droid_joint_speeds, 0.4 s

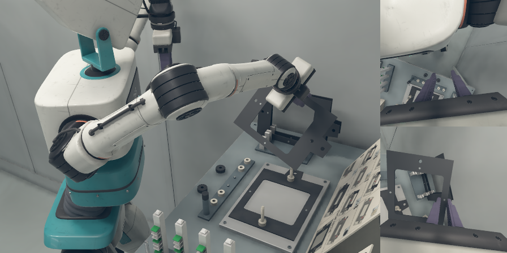R joints 129 17 -128 84 -29 26 -93, 595 63 229, 39 66 -65, 62 33 71, 19. L joints 145 38 -90 124 -36 94 -93, 225 120 269, 0 0 -100, 0 100 0, 48. Torso joints 352. Base. Camera 348 -1000 828, -5 84 -53, 100 2 -6

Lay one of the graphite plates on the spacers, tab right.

[-0.14, -0.19, 0.00, -0.62, -0.20, 1.05, 0.80, 0.93, 0.00, 0.00, 0.00, 0.00, 0.00, 0.00, 0.00, 0.62, -0.001, 0.000, 0.000, 0.000]
